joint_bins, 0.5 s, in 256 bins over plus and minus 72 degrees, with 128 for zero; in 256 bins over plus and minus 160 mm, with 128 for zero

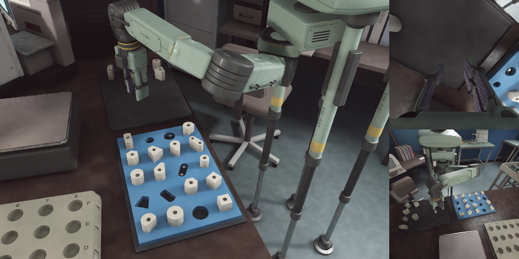R joints -45 111 77 108 66 95 83, 659 -103 88, -1 0 -100, -52 86 0, 46. Torso joints 603. Base. Camera 753 801 659, -23 -73 -64, -95 31 0

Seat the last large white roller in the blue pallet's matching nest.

159 131 136 114 129 125 112 97 129 128 128 128
